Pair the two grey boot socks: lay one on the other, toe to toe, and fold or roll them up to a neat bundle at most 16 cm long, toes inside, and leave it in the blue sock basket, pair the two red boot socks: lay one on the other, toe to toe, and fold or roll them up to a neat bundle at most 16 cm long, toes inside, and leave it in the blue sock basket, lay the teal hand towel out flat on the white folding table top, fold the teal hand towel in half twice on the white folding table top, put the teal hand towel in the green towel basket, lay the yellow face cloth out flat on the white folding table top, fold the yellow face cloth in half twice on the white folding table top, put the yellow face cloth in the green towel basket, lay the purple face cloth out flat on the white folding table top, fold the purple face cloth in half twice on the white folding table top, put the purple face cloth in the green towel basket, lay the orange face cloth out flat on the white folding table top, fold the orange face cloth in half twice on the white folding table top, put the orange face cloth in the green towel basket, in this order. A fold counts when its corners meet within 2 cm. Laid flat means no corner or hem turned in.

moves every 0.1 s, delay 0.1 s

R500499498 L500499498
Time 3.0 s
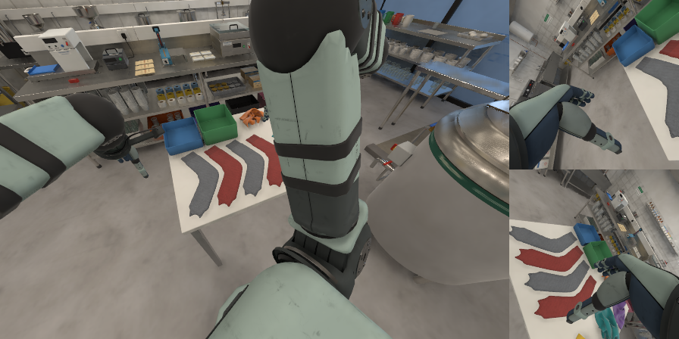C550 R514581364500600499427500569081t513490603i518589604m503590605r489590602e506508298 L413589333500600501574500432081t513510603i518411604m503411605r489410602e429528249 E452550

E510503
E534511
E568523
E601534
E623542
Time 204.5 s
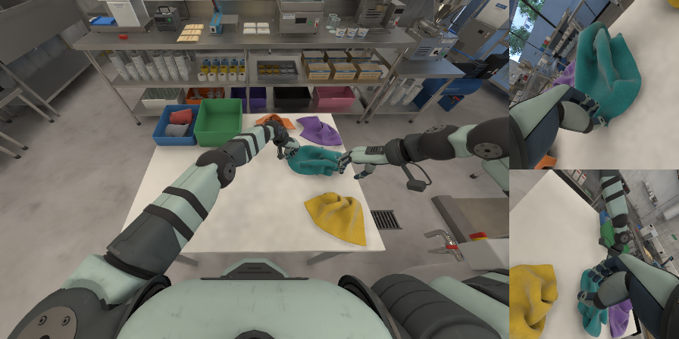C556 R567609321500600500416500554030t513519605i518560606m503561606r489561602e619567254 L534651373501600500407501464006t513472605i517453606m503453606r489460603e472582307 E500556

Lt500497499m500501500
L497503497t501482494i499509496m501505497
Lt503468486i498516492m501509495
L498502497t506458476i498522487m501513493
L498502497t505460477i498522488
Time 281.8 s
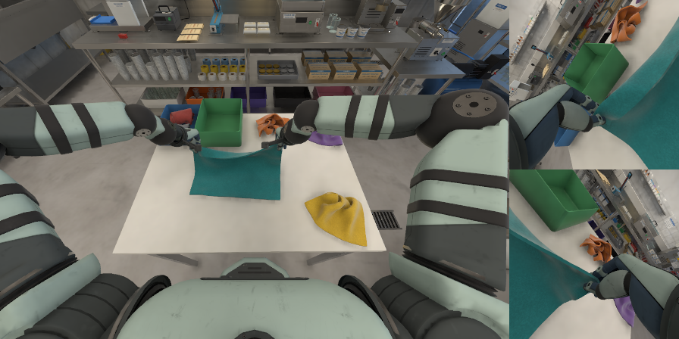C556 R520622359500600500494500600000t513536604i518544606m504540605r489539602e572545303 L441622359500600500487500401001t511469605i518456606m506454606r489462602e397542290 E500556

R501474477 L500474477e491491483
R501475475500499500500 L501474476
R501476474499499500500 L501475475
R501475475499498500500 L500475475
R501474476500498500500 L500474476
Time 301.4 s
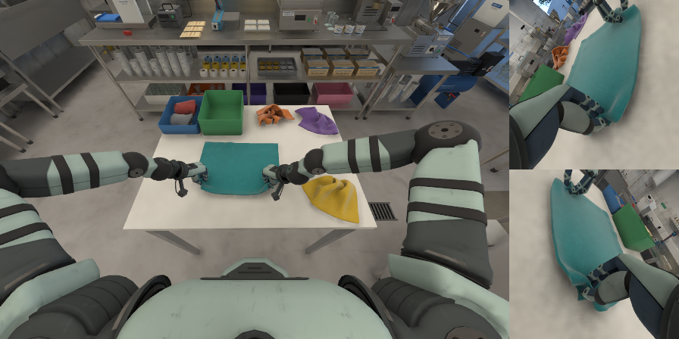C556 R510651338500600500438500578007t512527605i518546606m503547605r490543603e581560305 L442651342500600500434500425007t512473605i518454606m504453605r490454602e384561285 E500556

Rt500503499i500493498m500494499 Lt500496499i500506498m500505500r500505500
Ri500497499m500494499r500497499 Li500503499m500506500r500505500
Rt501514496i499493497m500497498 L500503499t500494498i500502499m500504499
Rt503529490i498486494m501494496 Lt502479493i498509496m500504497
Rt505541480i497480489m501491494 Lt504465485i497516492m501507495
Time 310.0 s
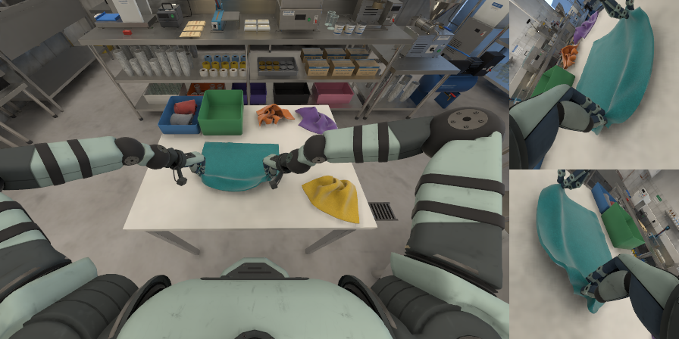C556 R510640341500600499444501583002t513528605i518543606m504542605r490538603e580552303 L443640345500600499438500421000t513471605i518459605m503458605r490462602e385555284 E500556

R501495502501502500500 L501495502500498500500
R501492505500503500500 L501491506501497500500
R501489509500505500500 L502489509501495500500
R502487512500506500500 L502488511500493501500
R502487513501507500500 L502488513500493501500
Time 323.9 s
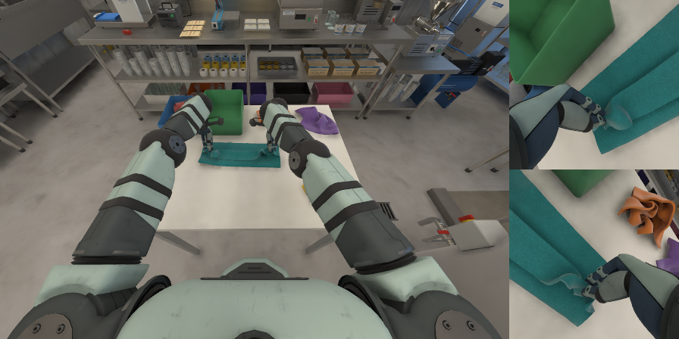C556 R513645375493585448512553584002t510528605i518540605m503543605r490539602e526577310 L446645378507585448513447416000t511470605i518459605m503457605r489460602e446573314 E500556

R502497500t503479499i500528500m500522500r498529500e504494501 L500498499502500500500t502523500i500473501m500478501r500474500e502505499
R502498500502500500500t502474499i499526498m501519499r501523499e503498500 L500498499502501500500t501528500i499475499m500480500r501483499
R502498500502500500500t500485499i500514498m500513499r501512499 L500499499502501500500t500516499i499487498m500487499r501491499
R501498500503500500500t500495500i500505500m500506500 L499498499503500500500t500505499i500495499r501495499
R501498500503500500500 L500498499
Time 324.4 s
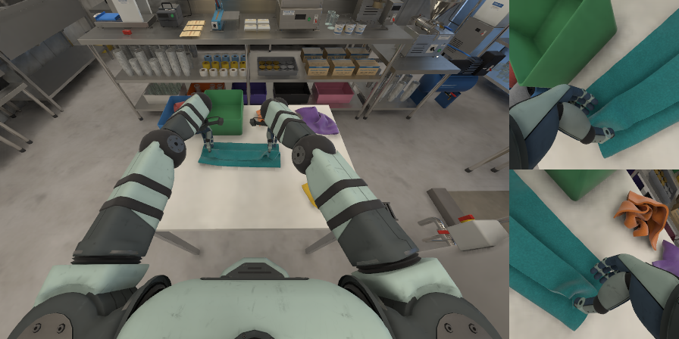C556 R514644377494587451512549586051t513507604i518571605m504570605r489570602e527574310 L446644379507587451512450414050t513493604i517429605m503431605r489432603e445574314 E500556

R501498499i500499500 L500497499502500500500
R502498499502500500500t500501500i500499500 L500498499502500501500r500499500
R502498500503500500500 L499498500503500501500
R502498500 L500498499
R502498500502501500500 L500498499502500500500
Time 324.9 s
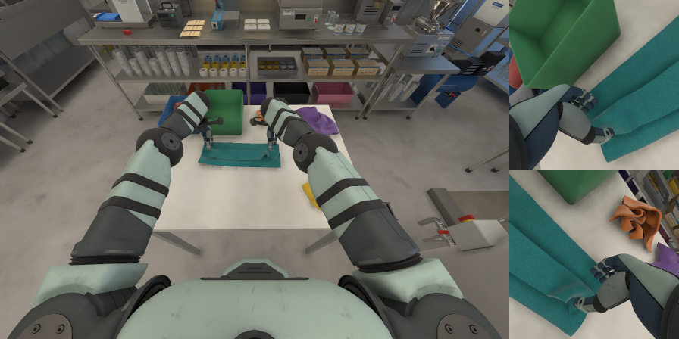C556 R514644379494589455512545588050t513508604i518571605m503571605r489571602e528573310 L445644381506589454513454412051t513492604i518429605m503429605r490429602e444572314 E500556

R501498499502500500500 L501498499502500500500
R501498498502500500500
L500499497501500500500
hold
hold
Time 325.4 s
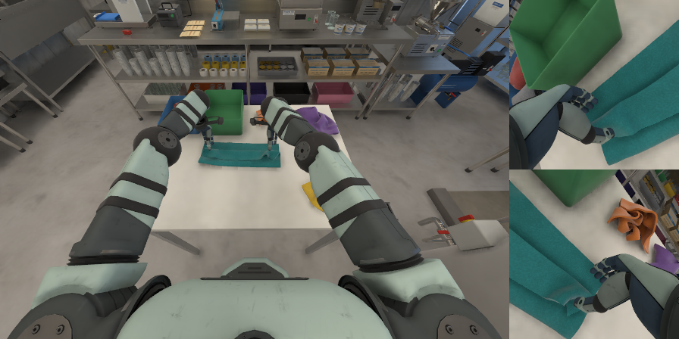C556 R514643380494590457512543589050t513508604i518571605m503571605r489571602e528573310 L445643382506590456513456411051t513492604i518429605m503429605r490429602e443572314 E500556

R502498499502499500500 L499498497502501500500
R502495501504498500500e506493501 L498495499505502501500
R503491503508497499500e516479503 L498490500509503501500
R503486503512496499500e526472503 L498485500512504502500
R503483500515495499500 L498481498515505502500
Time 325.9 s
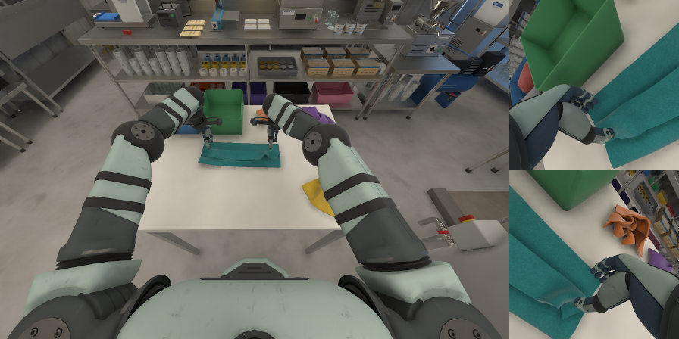C556 R515641382496593464510536593050t513508604i518571605m503571605r489571602e532568311 L445641383504593464510464407051t513492604i518429605m503429605r490429602e436567313 E500556

R503481496515495499500 L500480495516506501500
R503481491515495500500 L500479491515506501500
R503483487514495500500 L499482487514505500500e463492484
R503486488511497500500 L499486488511503500500e471496486
R502491491506498500500 L498491490507502500500e483499492
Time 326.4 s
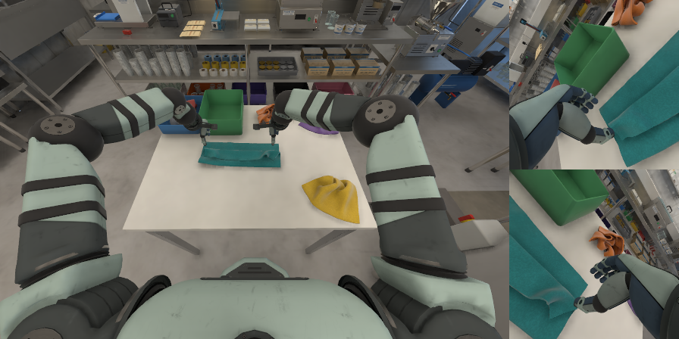C556 R516632380500600491501509600050t513508604i518571605m503571605r489571602e551551310 L443632381500600491502491400051t513492604i518429605m503429605r490429602e412558306 E500556

R501496495503499500500 L500495495
hold
hold
hold
hold
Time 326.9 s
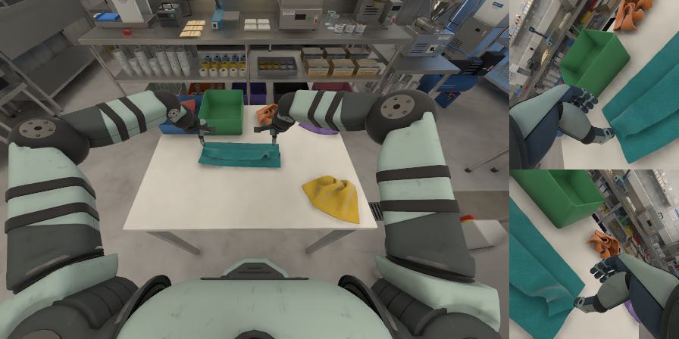C556 R516630379500600495500505600050t513508604i518571605m503571605r489571602e555548308 L443630379500600495500495400051t513492604i518429605m503429605r490429602e407557304 E500556

hold
R500499499
R500499500 L501500500
hold
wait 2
R500500498501500501500 L501499498502500500500
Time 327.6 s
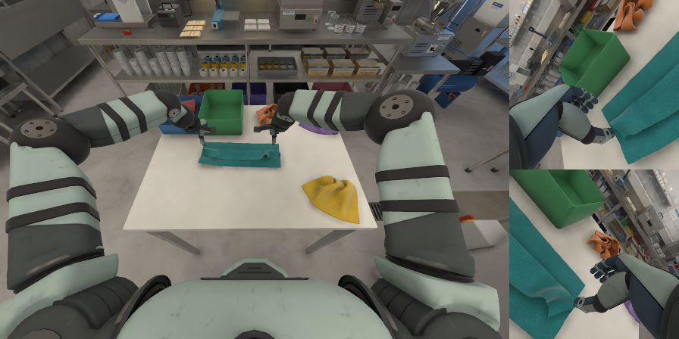C556 R516630379500600495500505600050t513508604i518571605m503571605r489571602e554548308 L443630380500600494500494400051t513492604i518429605m503429605r490429602e408557304 E500556

R499501496503500501500 L501500497504500500500
R498503495507500500500 L502502495507500500500
R496505493510500500500 L503504493510500500500
R495506491513500500500 L503506491513500500500
R495507490514500500500 L504507491515500500500
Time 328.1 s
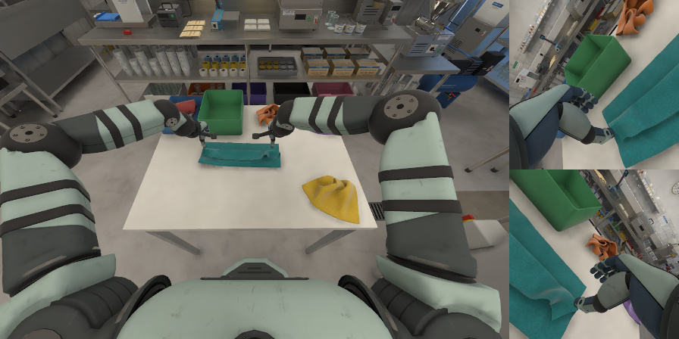C556 R514632377500600506500494600050t513508604i518571605m503571605r489571602e556548308 L444632378500600507500507400051t513492604i518429605m503429605r490429602e404558302 E500556

R495508490515500501500 L504507491515500500500
R494509490515500501500 L504507491515500500500
R494508490515500501500 L505507491515500500500
R494508491515500500500 L505507491515500500500
R495508491515500500500 L505507491515501500500
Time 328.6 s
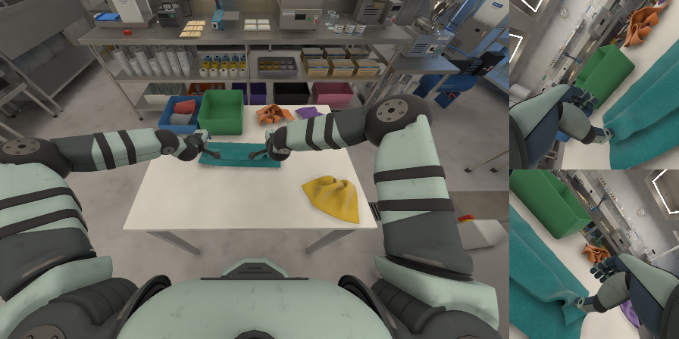C556 R511636374499594533500467594050t513508604i518571605m503571605r489571602e555551309 L446636375500594533500533406051t513492604i518429605m503429605r490429602e397563298 E500556

R494508490515500500500 L505507491515501500500
R495507491513500501500 L504507491514500500500
R496507492511500500500 L504505493512500499500
R498504495509500500500 L503503495509500499500
R498502496506500500500 L502501497506500500500
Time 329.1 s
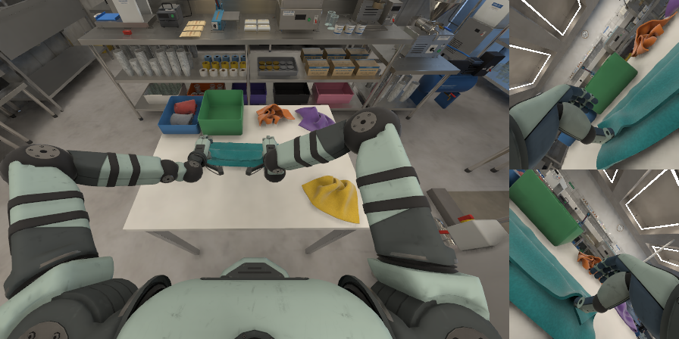C556 R508640371499584554499446584050t513508604i518571605m503571605r489571602e550558312 L448639372500584555500555416051t513492604i518429605m503429605r490429602e396568298 E500556

hold
hold
hold
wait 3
R501500500 L502499499
hold
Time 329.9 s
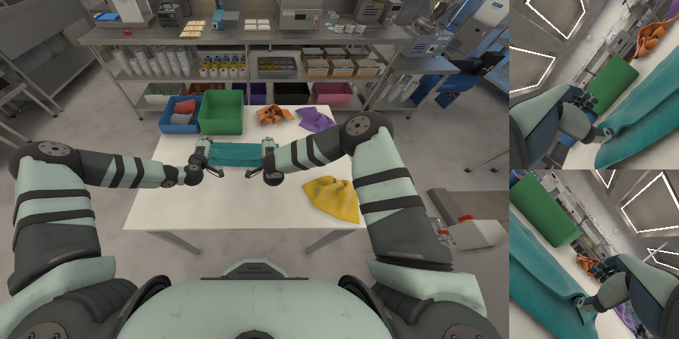C556 R507640370500582557499443582050t513508604i518571605m503571605r489571602e549561312 L448639371499582558500558418051t513492604i518429605m503429605r490429602e398567300 E500556

R501499499 L501500499
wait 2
L501500498
R500500499 L502501497
R500501499 L503504497
R500502499 L504506497
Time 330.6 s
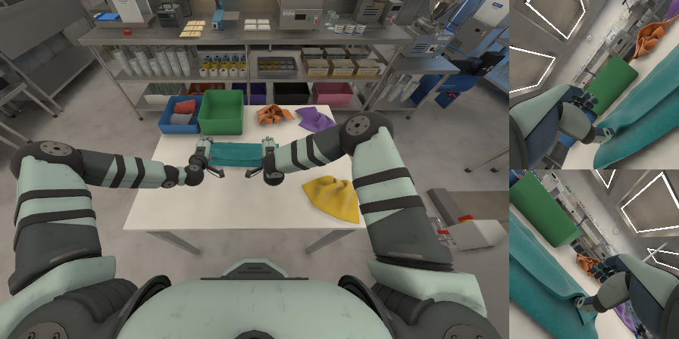C556 R507640371500582557499443582050t513508604i518571605m503571605r489571602e549561312 L448640371499582558500558418051t513492604i518429605m503429605r490429602e399567300 E500556

R499502499500501501500 L504507497
R499503500 L504507498500500499500
R500504502 L503507501e502510502
R500504504 L501506505
R500502506 L500504507
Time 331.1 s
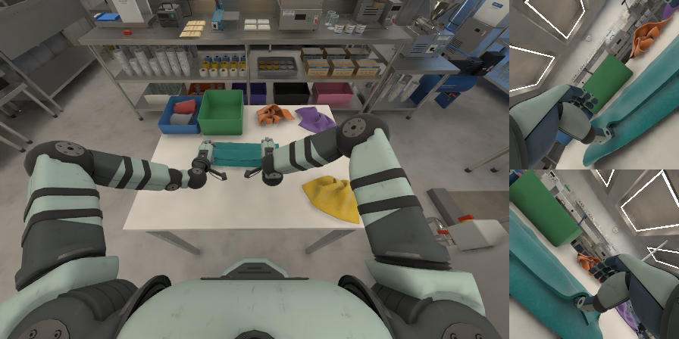C556 R507642371499582557500443582050t513508604i518571605m503571605r489571602e548563313 L450643371500582558500558418051t513492604i518429605m503429605r490429602e401570302 E500556

R500500507 L501501508
R501500507 L501500507
R501499505 L500499506
R501499503 L501499504
R501499501 L501499502
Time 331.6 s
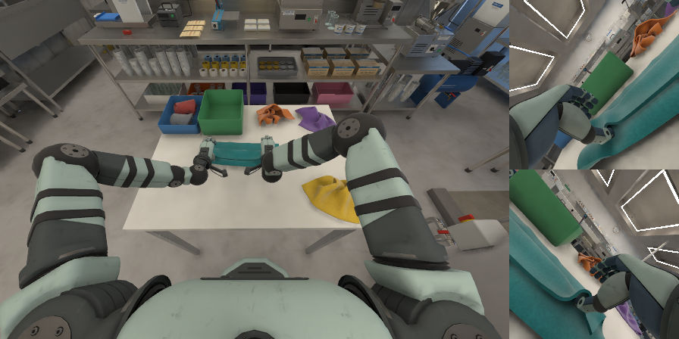C556 R507643375499582557500443582050t513508604i518571605m503571605r489571602e546562312 L450645375500582558500558418051t513492604i518429605m503429605r490429602e402572303 E500556

R500499500 L501499501
hold
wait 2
Rt500504500i500497500m500497500r500497500
Rt500505500i500495500m500495500r500495500
Rt500505500i500495500m500495500
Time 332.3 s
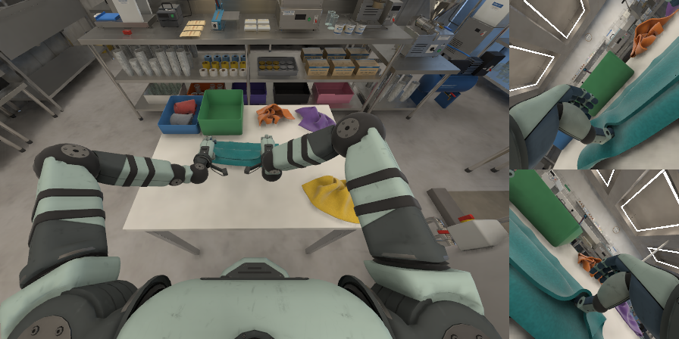C556 R507643376499582557500443582047t513510604i518569605m503569605r489569602e546562312 L450645376500582557501557418051t513492604i518429605m503429605r490429602e402572303 E500556

Rt500504500i500495500m500495500r500495500
Rt500504500i500495500m500495500r500495500
Rt500504500i500495500m500495500r500495500
Rt500504500i500495500m500495500r500495500
Rt500504500i500495500m500495500r500495500
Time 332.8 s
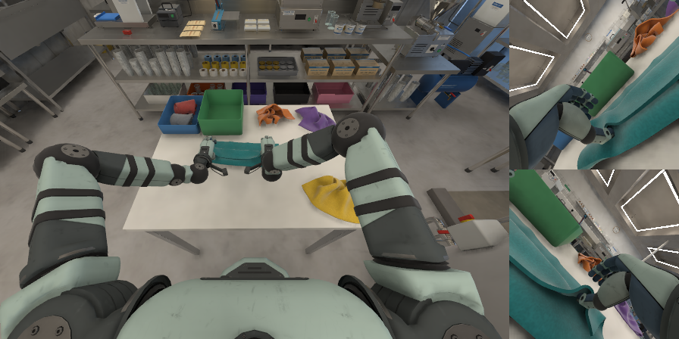C556 R507643376499582557500443582033t513516605i518562605m503561605r490562602e546562312 L450645376500582558501558418051t513492604i518429605m503429605r490429602e402572303 E500556

Rt500504500i500495500m500495500r500495500
Rt500504500i500495500m500495500r500495500
Rt500504500i500495500m500495500r500495500
Rt500505500i500495500m500495500r500494500
Rt500505500i500495500m500495500r500494500
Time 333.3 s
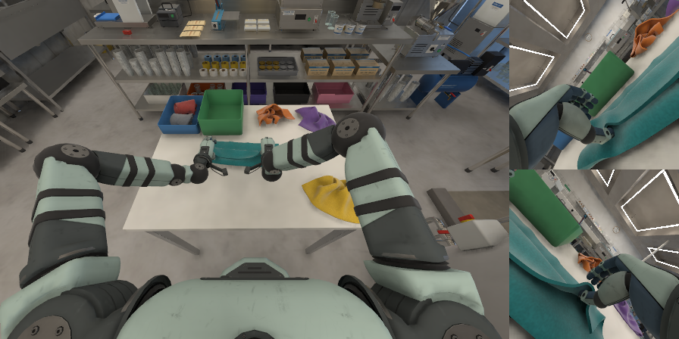C556 R507643376500582557500443582020t513521605i518554605m504554605r490554602e546562312 L450645376500582558501558418051t513492604i518429605m503429605r490429602e402572303 E500556

Rt500505500i500494500m500495500r500494500
Rt499505500i500494500m500495500r500494500
Rt499505500i500494500m500495500r500494500
Rt500505500i500494500m500495500r500494500
Rt500505500i500494499m500495500r500494500
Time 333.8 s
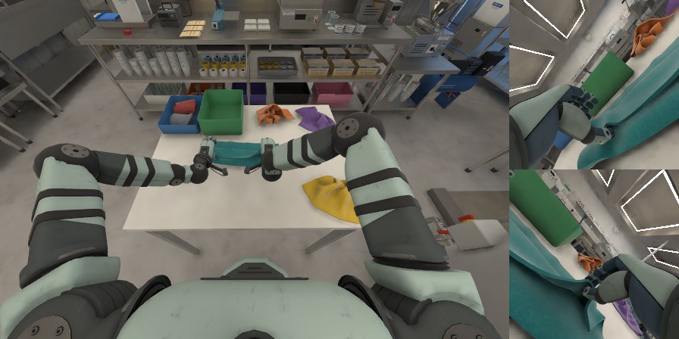C556 R507643376500582557500443582005t512529605i518546606m504546605r489545603e546562312 L450645376500582558501558418051t513492604i518429605m503429605r490429602e402572303 E500556

Rt500506500i500493499m500495500r500494500
Rt500507499i500494498m500494499
Rt500506499i500496499m500495499
Rt501511497i499494498m500495498
Rt501517495i499492497m501494497
Rt502521493i498489496m501493496
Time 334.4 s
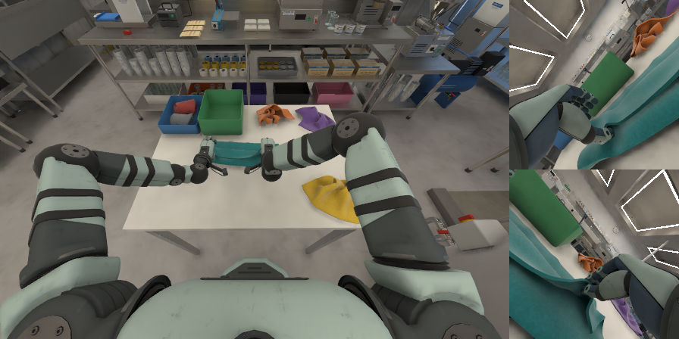C556 R507643376499582557500443582000t512530606i518543606m503543607r489538603e546562312 L450645376500582558501558418051t513492604i518429605m503429605r490429602e402572303 E500556

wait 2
Rm500492496
hold
R501499498i501489496
hold
R501499499501500500500
R501499499
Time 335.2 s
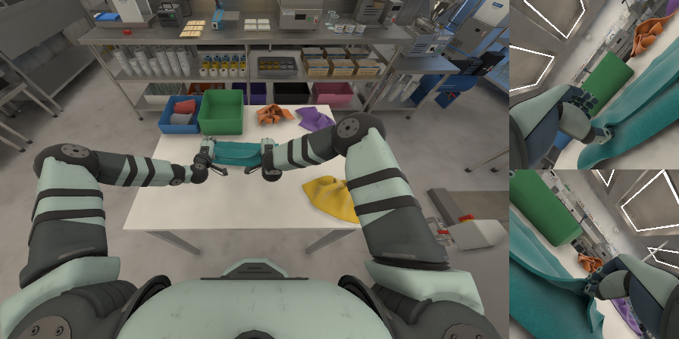C556 R507643376499582557500443582000t512530606i519542605m502543607r489538603e546562312 L450645376500582558501558418051t513492604i518429605m503429605r490429602e402572303 E500556

Rt502521493
R501499498
Rm501491496
R501499498500499500500i497489495
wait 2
R500499499
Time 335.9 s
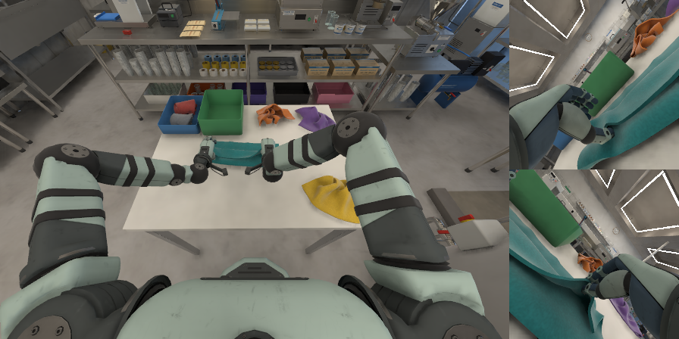C556 R507642375499582558500442582000t512531606i518543606m501543607r489538603e546561312 L450645376500582558501558418051t513492604i518429605m503429605r490429602e402572303 E500556

Ri499487495
hold
R501499498
hold
Rt502521492
hold
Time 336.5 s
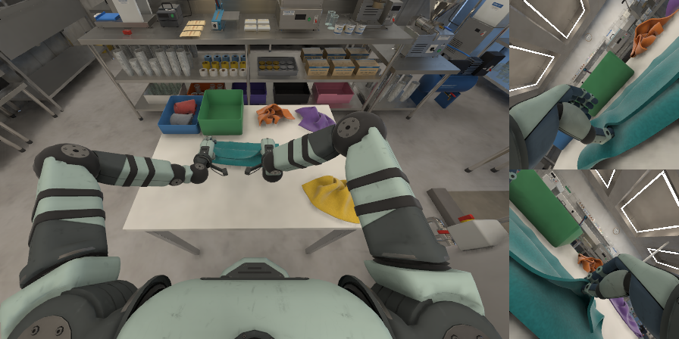C556 R507642375499582558499442582000t513531606i520542606m501543607r489538603e546561312 L450645376500582558501558418051t513492604i518429605m503429605r490429602e402572303 E500556

hold
R501498499499500499500
R501497500498500499500
R501495500496500500500
R501494500494500500500
R500492500492500500500
R501491501490500500500
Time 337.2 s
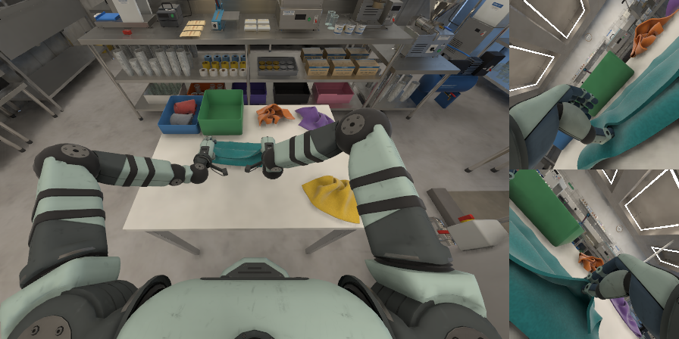C556 R507641375500585553499447585000t513531606i520542605m501543607r489538603e547559312 L450645376500582558501558418051t513492604i518429605m503429605r490429602e402572303 E500556

R501491501490500500500
R501491501490500500500
R501490502490500500500
R501490502490500500500
R501491501490500500500e505495499
